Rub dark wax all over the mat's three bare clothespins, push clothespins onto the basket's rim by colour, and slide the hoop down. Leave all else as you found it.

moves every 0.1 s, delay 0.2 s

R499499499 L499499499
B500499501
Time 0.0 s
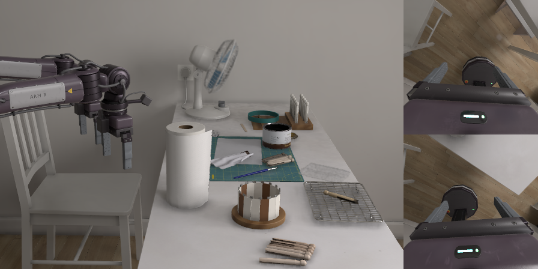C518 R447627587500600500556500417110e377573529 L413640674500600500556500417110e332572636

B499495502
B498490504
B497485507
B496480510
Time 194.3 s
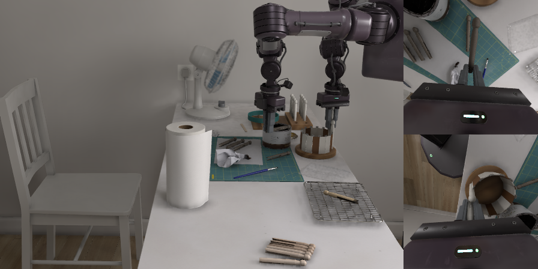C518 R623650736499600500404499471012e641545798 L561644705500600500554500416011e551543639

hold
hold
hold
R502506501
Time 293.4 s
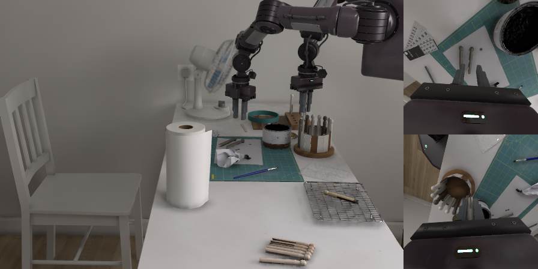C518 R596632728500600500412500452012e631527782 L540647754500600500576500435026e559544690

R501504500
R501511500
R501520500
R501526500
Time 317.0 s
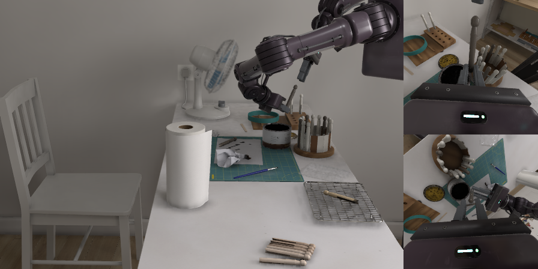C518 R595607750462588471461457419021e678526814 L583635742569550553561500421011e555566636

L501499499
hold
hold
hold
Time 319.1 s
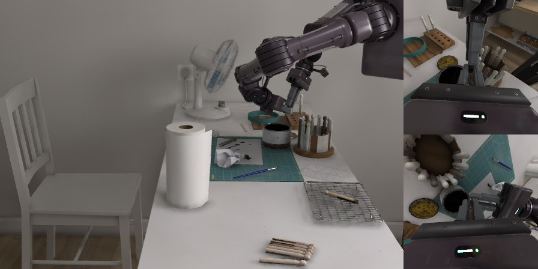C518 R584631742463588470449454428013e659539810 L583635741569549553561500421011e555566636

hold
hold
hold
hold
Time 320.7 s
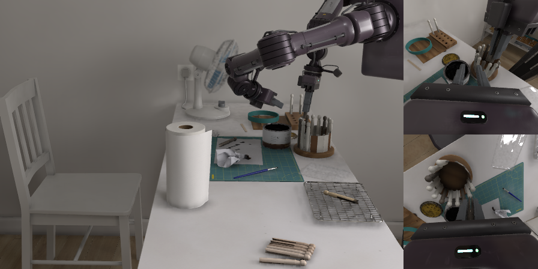C518 R599632727489599491466487407013e640531795 L573627733569548553561500421026e555561630

R510499494503496496500e492498487
R505499498
hold
R501500499500499500500
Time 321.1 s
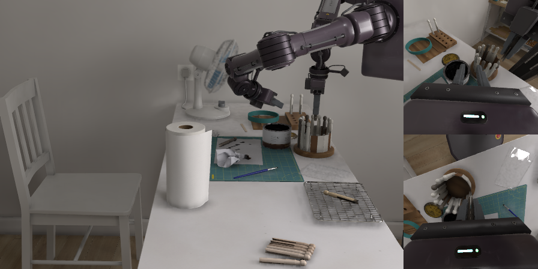C518 R605632721499600500476500403013e631528782 L573627733569548553561500421026e555561630

hold
R501500500500500500500
hold
hold
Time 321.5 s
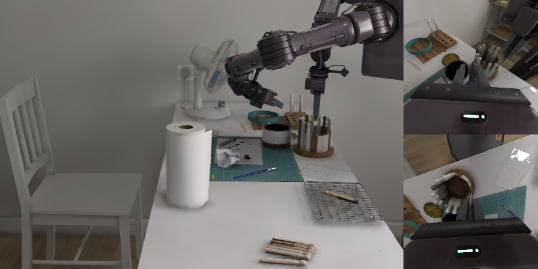C518 R605632721500600500477500403013e630528781 L573627733569548553561500421026e555561630

hold
R501504500
R501511499
R501520500
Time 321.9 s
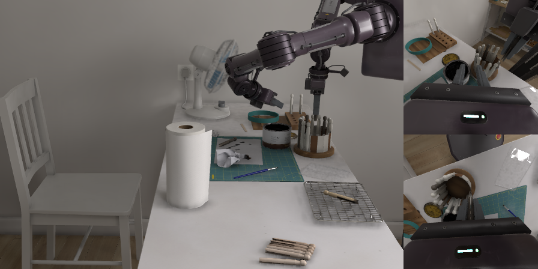C518 R605632721500600500477500403013e630528781 L573627733569548553561500421026e555561630

R501526501
R501524500
R501519500
R502515501
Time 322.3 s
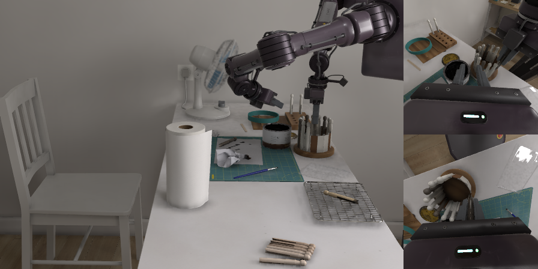C518 R605642721500600500477500403013e628533780 L573627733569548553561500421026e555561630

R503513501
R502514501
R503520502
R502521502 L500500501
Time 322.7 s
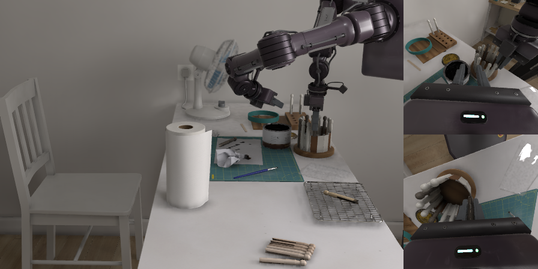C518 R605647721499600500477500403013e627537779 L573627733569548553561500421026e555561630

R502518502
R502513502
hold
hold
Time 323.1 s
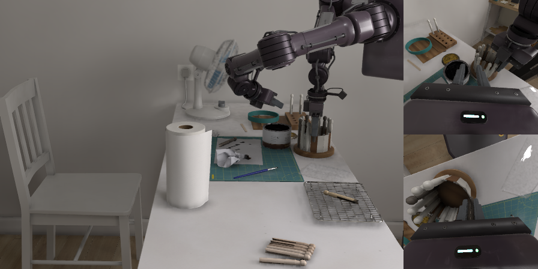C518 R605652721500600500477500403013e627541779 L573627733569548553561500421026e555561631

hold
R503509502
R503513502
R503518502
R503521502
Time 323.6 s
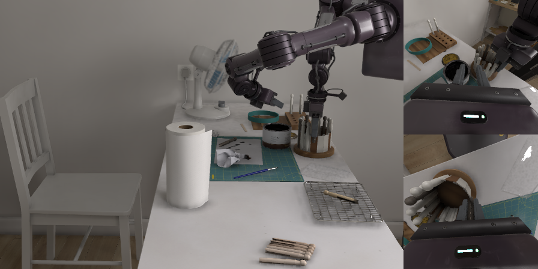C518 R605653721499600500477500403013e626541779 L573627733569548553561500421026e555561631

R503522502
R503522502
R503520502e500520498
R503516502e502521501
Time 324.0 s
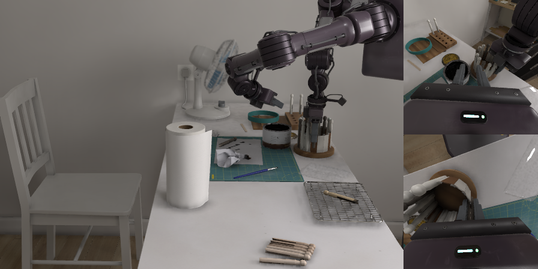C518 R605658721499600500477499403013e626545778 L573627733569548553561500421026e555561630

R503512502e501513500
hold
hold
hold
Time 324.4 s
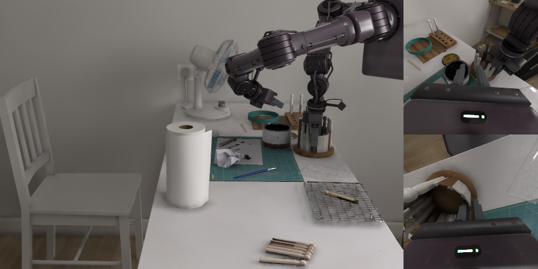C518 R605662721499600500477500403013e626550778 L573627733569548553561500421026e555561631

R502505501
R501500500500500500510
R501499500500500500508
hold
hold
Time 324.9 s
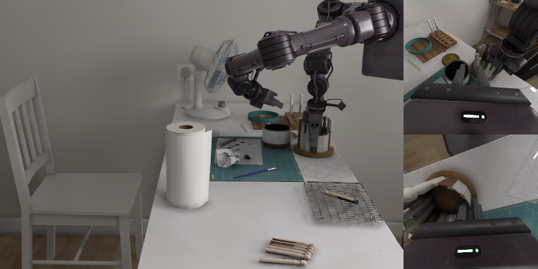C518 R605662721499600500477500403013e626550778 L573627733569548553561500421026e555561631

hold
hold
R501499500
R501492500
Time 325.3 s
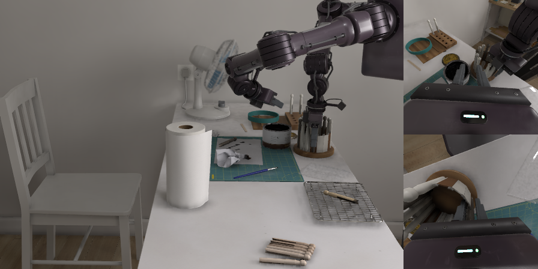C518 R605662721499600500477500403021e626549778 L573627733569548553561500421026e555561630

R501482500
R502468500
R502457500
R501456502
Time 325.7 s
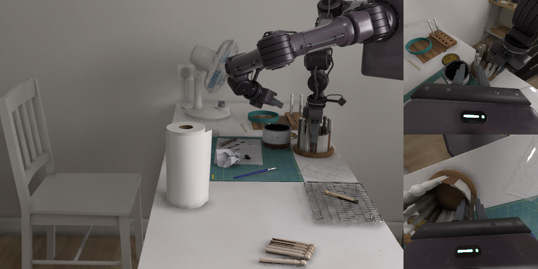C518 R605656721499600500477500403021e626547779 L573627733569548553561500421026e555561630

R501462505500501500500
R501475513500503500500
R501488523500505500500
R502496536500508500500
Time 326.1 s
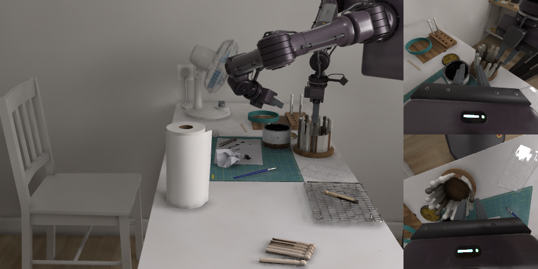C518 R605638722499600500476500403021e629536783 L573627733569548553561500421026e555561630

R502499546500510500500e526494530
R501500552500510500500e530494531
R501500553500510500500e530496527
R501500553500511500500
